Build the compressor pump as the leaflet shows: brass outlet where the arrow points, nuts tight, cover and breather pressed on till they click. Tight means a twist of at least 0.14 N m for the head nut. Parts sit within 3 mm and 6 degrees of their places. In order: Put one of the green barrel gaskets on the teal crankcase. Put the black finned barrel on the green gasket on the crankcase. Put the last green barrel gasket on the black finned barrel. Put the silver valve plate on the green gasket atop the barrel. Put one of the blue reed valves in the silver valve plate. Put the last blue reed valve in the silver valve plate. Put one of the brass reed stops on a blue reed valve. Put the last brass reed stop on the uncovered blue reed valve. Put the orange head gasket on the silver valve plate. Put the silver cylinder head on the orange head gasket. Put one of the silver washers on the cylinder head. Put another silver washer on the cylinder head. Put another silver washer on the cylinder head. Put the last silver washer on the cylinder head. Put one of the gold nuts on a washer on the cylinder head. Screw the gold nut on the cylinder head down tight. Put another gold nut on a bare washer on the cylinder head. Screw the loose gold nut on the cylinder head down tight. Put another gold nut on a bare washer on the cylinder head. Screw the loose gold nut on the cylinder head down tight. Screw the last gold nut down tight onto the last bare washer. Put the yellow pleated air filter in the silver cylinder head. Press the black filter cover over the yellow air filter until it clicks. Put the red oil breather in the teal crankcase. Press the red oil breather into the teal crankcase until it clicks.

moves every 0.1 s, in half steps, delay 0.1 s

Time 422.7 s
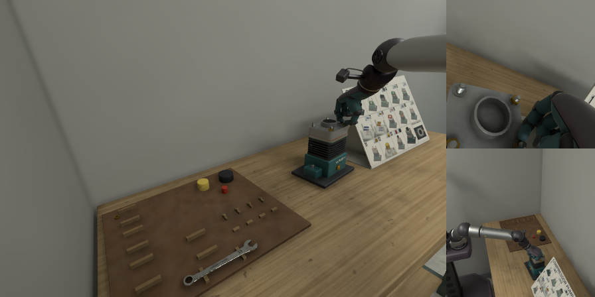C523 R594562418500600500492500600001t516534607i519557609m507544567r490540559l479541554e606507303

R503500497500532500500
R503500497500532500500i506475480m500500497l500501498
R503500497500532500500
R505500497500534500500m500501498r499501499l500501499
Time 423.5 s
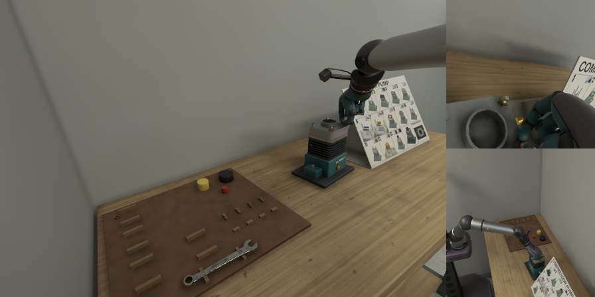C523 R593561418500600500528500596002t512535607i519558609m507545562r490542556l478542551e595500303

R507500494500532500500
R509500494500534500500
R509500494500528500500
Rt512525481
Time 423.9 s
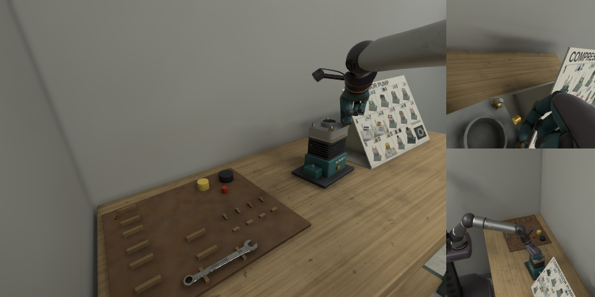C523 R593561418500600501544499590002t510535607i519558609m507545562r490543556l478542551e591499304

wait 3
Rt506514492i502485491
Rt499500500i500499500
Rt499498500i500502500
Rt498495500i499505500
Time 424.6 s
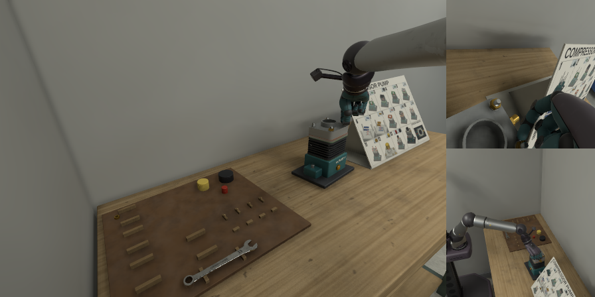C523 R593561418500600501548499587002t512535607i520558609m507545562r490543556l478542551e589499304

R505500495500502500500t501494501i499506499m500499503r500499502l500499501
R498498498t504497500i499504499m500499506r500496503l501498505
Rt505500500i499501499r500499505l500499503
Rt504502499m499500506r500499504l501498503
